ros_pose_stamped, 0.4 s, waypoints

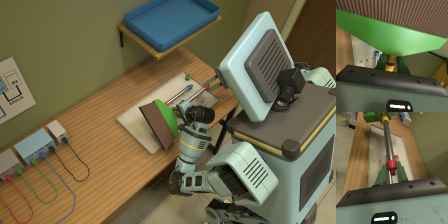R 479 -150 167, 37 80 -48, 79 0 62, 25. L 484 82 162, 75 0 -67, 67 0 75, 26. Base. Camera -15 726 1285, 38 -45 -81, -71 -71 6
right_pose: {position: {x: 0.4794, y: -0.1500, z: 0.1672}, orientation: {x: -0.495, y: -0.702, z: -0.503, w: 0.090}}
right_gripper: {position: 0.0251}
left_pose: {position: {x: 0.4842, y: 0.0823, z: 0.1624}, orientation: {x: 0.645, y: 0.646, z: 0.289, w: 0.288}}
left_gripper: {position: 0.0258}
base: {forward: 0.0000, left: 0.0000, turn_left: 0.000}

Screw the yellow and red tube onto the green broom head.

right_pose: {position: {x: 0.4786, y: -0.1553, z: 0.1680}, orientation: {x: -0.498, y: -0.699, z: -0.504, w: 0.099}}
right_gripper: {position: 0.0000}
left_pose: {position: {x: 0.4838, y: 0.0816, z: 0.1629}, orientation: {x: 0.648, y: 0.643, z: 0.292, w: 0.285}}
left_gripper: {position: 0.0000}
base: {forward: 0.0000, left: 0.0001, turn_left: 0.000}
